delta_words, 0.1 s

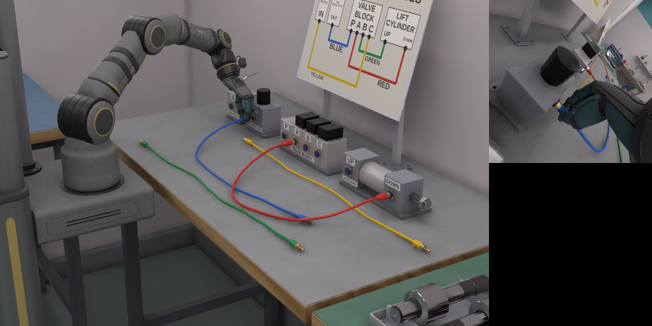R -7 704 2033, 0 100 -1, 57 -1 -82, 6, tips 15 29 104, 19 49 105, 5 46 105. Base. Camera 1617, 0 38 92, 100 1 0

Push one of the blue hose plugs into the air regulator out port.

R right 0 tipaway 0 close 5t499498499i500505499m500508499 B500500500
